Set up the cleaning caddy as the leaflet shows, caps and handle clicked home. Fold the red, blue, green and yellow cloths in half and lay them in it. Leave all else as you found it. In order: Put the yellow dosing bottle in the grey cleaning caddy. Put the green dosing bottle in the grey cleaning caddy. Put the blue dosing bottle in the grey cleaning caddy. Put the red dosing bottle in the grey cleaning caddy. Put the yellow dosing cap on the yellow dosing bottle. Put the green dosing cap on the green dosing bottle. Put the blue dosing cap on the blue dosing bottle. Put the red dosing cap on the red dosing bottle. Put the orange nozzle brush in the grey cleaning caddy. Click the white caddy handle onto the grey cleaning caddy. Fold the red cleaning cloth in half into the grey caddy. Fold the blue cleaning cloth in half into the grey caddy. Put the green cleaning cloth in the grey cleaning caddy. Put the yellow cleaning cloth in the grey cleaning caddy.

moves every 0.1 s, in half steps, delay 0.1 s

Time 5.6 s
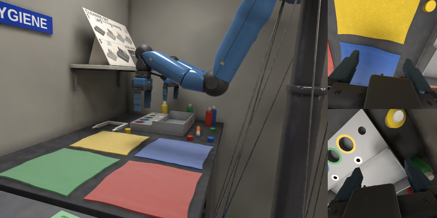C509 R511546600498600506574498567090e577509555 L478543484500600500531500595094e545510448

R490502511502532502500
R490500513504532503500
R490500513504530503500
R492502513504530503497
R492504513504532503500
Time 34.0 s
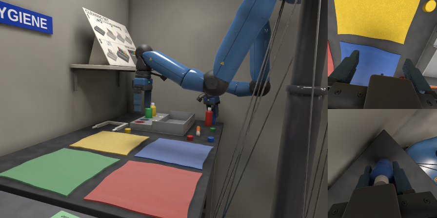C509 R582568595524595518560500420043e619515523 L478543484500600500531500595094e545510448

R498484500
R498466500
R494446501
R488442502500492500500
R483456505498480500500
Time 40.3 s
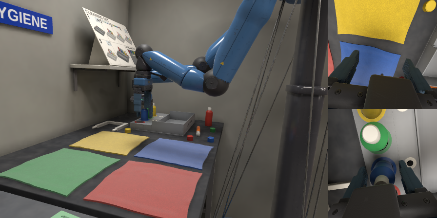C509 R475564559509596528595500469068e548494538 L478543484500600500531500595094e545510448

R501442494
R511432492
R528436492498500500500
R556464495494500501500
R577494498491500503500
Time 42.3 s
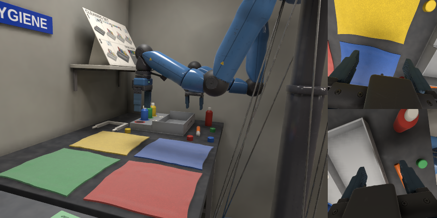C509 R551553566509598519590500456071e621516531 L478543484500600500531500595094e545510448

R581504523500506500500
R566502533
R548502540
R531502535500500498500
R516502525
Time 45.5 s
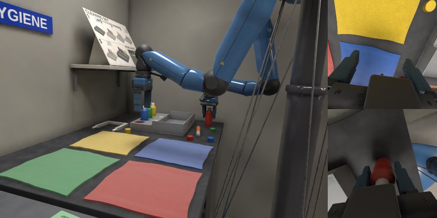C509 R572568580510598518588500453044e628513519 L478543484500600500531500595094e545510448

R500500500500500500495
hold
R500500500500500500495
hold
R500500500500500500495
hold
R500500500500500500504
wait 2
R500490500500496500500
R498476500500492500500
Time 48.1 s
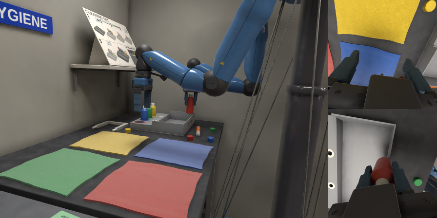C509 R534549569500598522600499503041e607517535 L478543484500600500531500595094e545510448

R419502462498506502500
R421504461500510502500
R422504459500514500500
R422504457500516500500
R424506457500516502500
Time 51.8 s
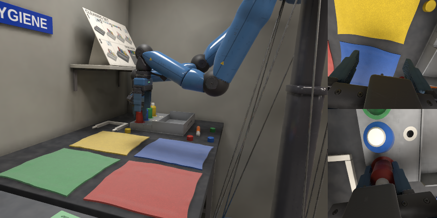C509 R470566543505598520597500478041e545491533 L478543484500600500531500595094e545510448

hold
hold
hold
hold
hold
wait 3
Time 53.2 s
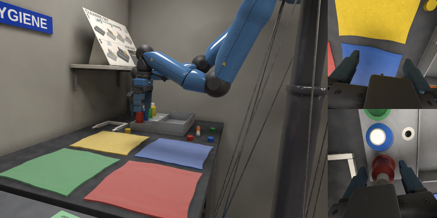C509 R470560543505598520597500478068e547493533 L479544481497600501536500593084e549512446

R496436487500492500497 L507506459502520511500
R496458487502482500500 L507504457499524508500
R493484491504472501500 L507504459497526504496
R493496491504468501500 L506504461497526504500
R494498489502468500500 L504502462497526504500
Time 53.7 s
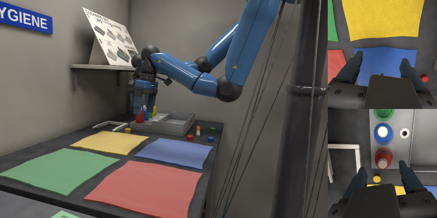C509 R469548540501597522600501494065e549494531 L481545470491600503556503583080e557514440

R494498489502468500497 L506502461495526503500
R494498489502468500496 L506500461495526503496
R494500487504468503500 L506502461498526502500
R494500485504468503500 L504502460498526502500
R494502485502468500500 L507502459497526504500
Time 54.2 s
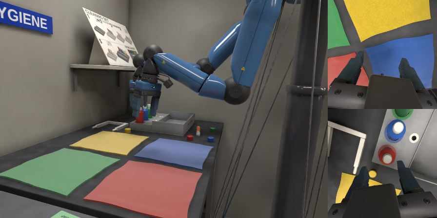C509 R467548536492597524597502525061e551496529 L482546459489599503575507566076e562516436

R492500487502468500496 L506502461497526504497
R492500487502468502500 L506502462497524504500
R492500485502468502500 L506502461495524503500
R494500485504468501500 L506502461495526503500
R494500485504466501497 L506502461497526504496
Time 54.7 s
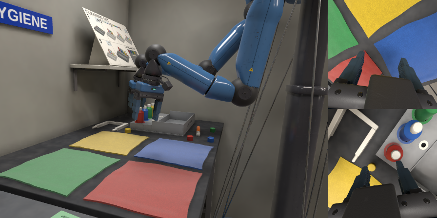C509 R465548532484596522585502553057e554498528 L484547448486599503588511546073e567516434

R494502485502466500500 L504502460497526504500
R492502487502468502500 L504500460497526504500
R494504489502468502500 L506502461495526503500
R496506487502468500497 L508502461495526503495
R494510485502472500500 L508500461495526503500
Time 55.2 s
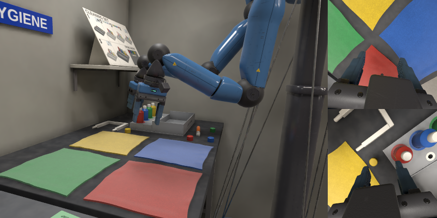C509 R463549529477595518564501577051e556500528 L486547437484599505597515521064e571517432

R492518485502474502500 L508500461495528503500
R492532485502476502500 L510502461495530503500
R492542487502480502496 L512502461495532503495
R492546487502482502500 L514500462495532503500
R492546487501480504500 L514500462495530505500
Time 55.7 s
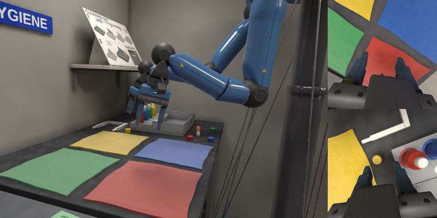C509 R461557525472595514544500590047e557500527 L489548426482598506598518493059e574517432

R494542489499482504500 L512500465495528505500
R495536491500486502500 L511500471495524503497
R497524495502490502500 L507500479496516501500
R499514496500494502497 L504502488498510502500
R500506498500496500497 L503500494
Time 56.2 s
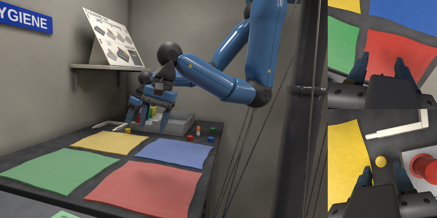C509 R460567522467594511531500595047e557500527 L491548418480598507593521470056e576517433

R500502500500498500497
R500498500500500500500
hold
hold
R500500500 L500500500
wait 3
R498504500
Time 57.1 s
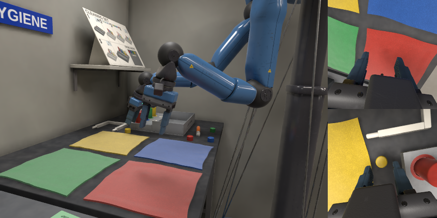C509 R460567522468594510531500595044e557500527 L492548418480598507593521470056e577517433

R496512501500500500497
R491524503
R488534502
R488538502
R489536502
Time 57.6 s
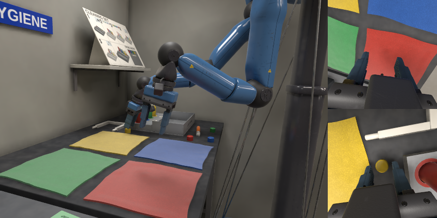C509 R457575522468594511531500595041e552496527 L492548418480598507593521470056e577517433

R496528501
R500516500
R500506500
hold
R502502500500502500500
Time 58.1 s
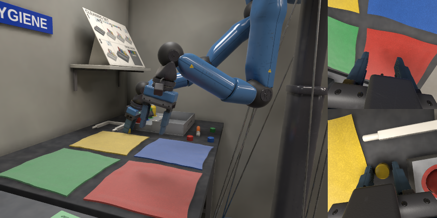C509 R456579522467594510531500595041e549494527 L492548418480598507593521470056e577517433

hold
hold
R500502500500500500460
hold
hold
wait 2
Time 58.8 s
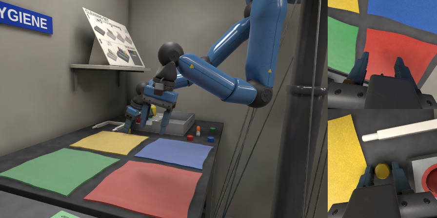C509 R457579522467594511532500595029e549494526 L492548418480598507593521470056e577517433

R500498500
hold
hold
hold
R500490500
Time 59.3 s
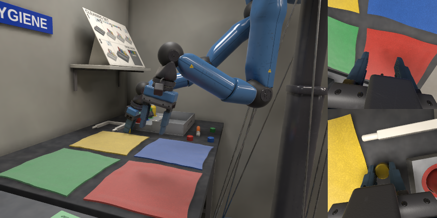C509 R457579522467594511532500595029e549494526 L492548418480598507593521470056e577517433

R500476498
R503454496
R507434495
R515422496
R521414497
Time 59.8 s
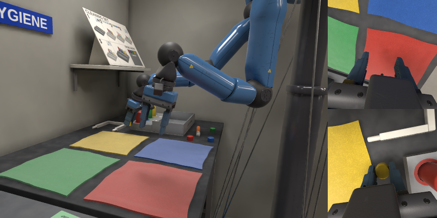C509 R458565522467594511532500595029e556499527 L491548418480598507593521470056e577517433

R528412503
R535416510
R539434533
R543456558
R542478576
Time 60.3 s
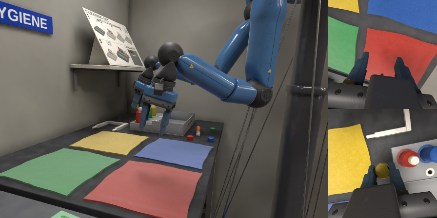C509 R468546528467594510531501595029e565505530 L491548418480598507593521470056e577517433

R539492585
R538498587
R538498587
R537500587
R534500589
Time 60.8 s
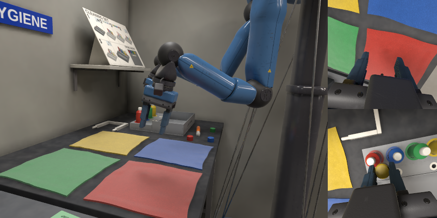C509 R478544552467594510531501595029e574510538 L492548418480598507593521470056e577517433

R530500590
R528502592
R524504591
R520504588
R517502582
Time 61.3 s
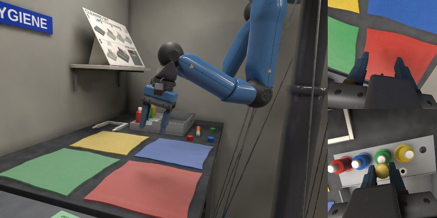C509 R485545577467594510531501595029e577510546 L492548418480598507593521470056e577517433

R515504569
R511508546
R506508525
R502504512
hold
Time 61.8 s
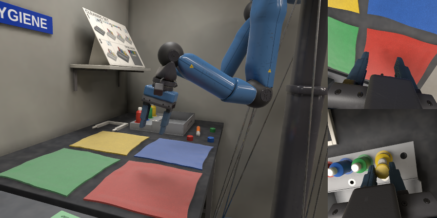C509 R487547589467594510532500595029e577510550 L492548418480598507593521470056e577517433

hold
hold
R498500500
R496500499
R492502501
R488504502
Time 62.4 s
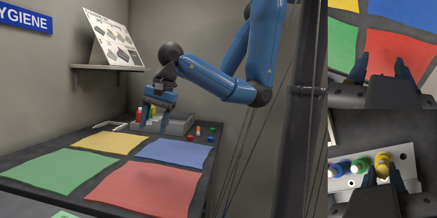C509 R486547589467594511532500595029e576509550 L492548418480598507593521470056e577517433

R488508502
R494514501
R498514500
R500514500
R500510500
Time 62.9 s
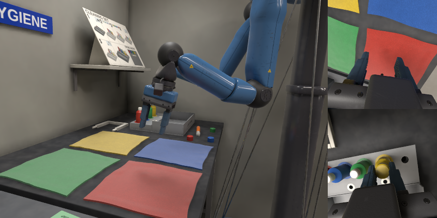C509 R484551589468594511532500595029e575509550 L492548418480598507593521470056e577517433

R500506500
hold
hold
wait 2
R502500500
R500504500
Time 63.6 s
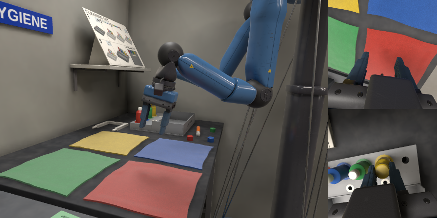C509 R485552589467594511532500595029e575509550 L492548418480598507593521470056e577517433

R500506500
R500506500
R500506500
R500506500
R502510500
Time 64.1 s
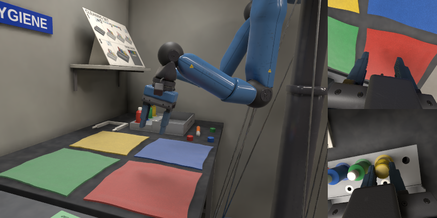C509 R484553589467594511532500595029e576509550 L492548418480598507593521470056e577517433

R502512500
R500514500
R500516500
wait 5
R500512500
R500508500
R500504500
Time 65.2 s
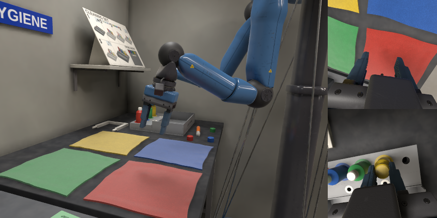C509 R484553589467594511532500595029e576509550 L492548418480598507593521470056e577517433

R500500500
R500496500
R500492500
R500490500
R502492498
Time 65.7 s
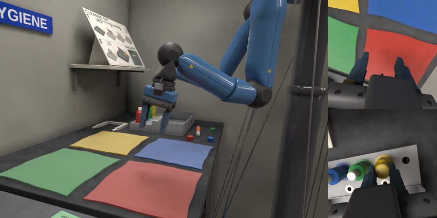C509 R484552589467594511532500595029e575509550 L491548418480598507593521470056e577517433

hold
R500498500
hold
hold
hold
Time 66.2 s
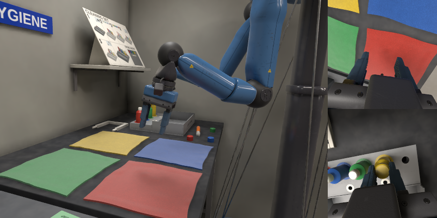C509 R484551589467594511532500595029e575509550 L491548418480598507593521470056e577517433

R500500500
R500502500
R500504500
R502506500
R502506500
R500504500
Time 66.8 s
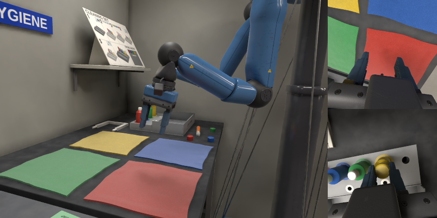C509 R485553589467594511532500595029e576509550 L491548418480598507593521470056e577517433

R500502500
R500502500
hold
hold
R500500500500500500517
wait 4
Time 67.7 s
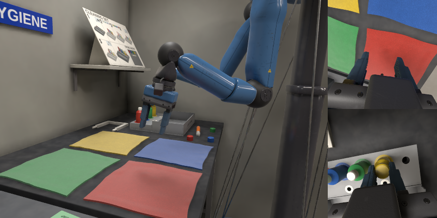C509 R485553589467594511532500595040e576509550 L492548418480598507593521470056e577517433

R500500500
hold
hold
R504490499
R509480495
R522468491
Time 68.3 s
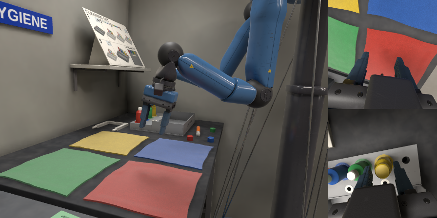C509 R485551589467594511532500595046e576509550 L491548418480598507593521470056e577517433

R535462485500500498500
R553478474499500496500
R569502463499498496500
R576514458499498496500
R576516458497500493500
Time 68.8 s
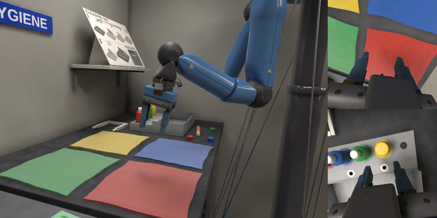C509 R499547582470595510531500595046e589514544 L491548418480598507593521470056e577517433

R576516458497500493500
R576516458497500493500
R576516458497500493500
R576514458499500494500
R576512458499500494500
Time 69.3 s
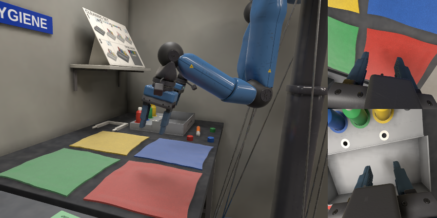C509 R520551571475596508531500595046e608517535 L491548418480598507593521470056e577517433

R576512458
R576510458497500495500
R576510458497500493500
R576510458
R576512458499500496500
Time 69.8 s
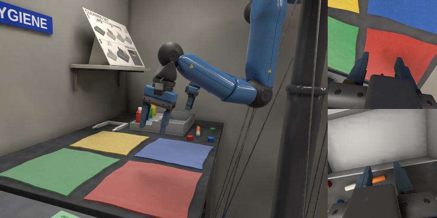C509 R541554559479598507531500595046e629514528 L492548418480598507593521470056e577517433

R576512456497500493500
R574514457
R571524461499500496500
R569536465
R557542471
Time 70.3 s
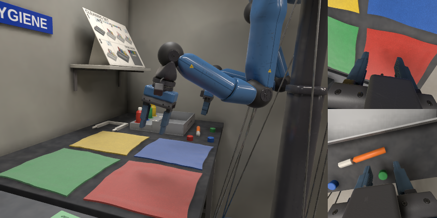C509 R561559548483598506531500595046e651506524 L492548418480598507593521470056e577517433

R544542477
R529532484
R517518493
R509508497
R502502498
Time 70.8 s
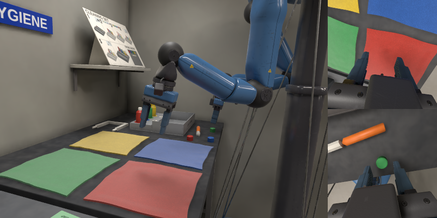C509 R571568544483598506531500595046e659501525 L492548418480598507593521470056e577517433

hold
hold
R498506500
R498512500500498500496
R496524499
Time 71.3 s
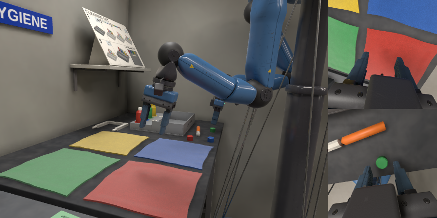C509 R571569543484598505531500595046e658502526 L492548418480598507593521470056e577517433

R494536499
R496540501
R498536502
R498526500
R498516500
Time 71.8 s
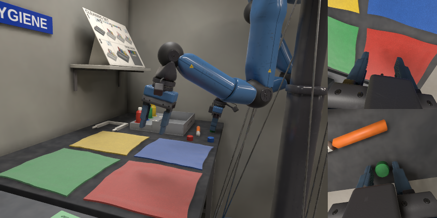C509 R570579543484598505531500595042e656503526 L492548418480598507593521470056e577517433

R500508500
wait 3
R500500500500500500460
R500500500500500500460
R500498500500500500460
hold
R500500500
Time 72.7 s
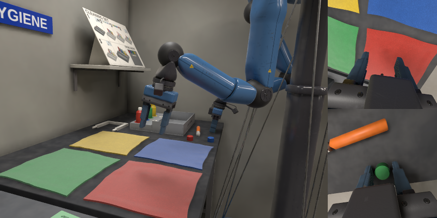C509 R570580543483598505531500595033e656503526 L492548418480598507593521470056e577517433

R500500500500500500471
R500500500
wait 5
R500490500
R498478502
R493458503
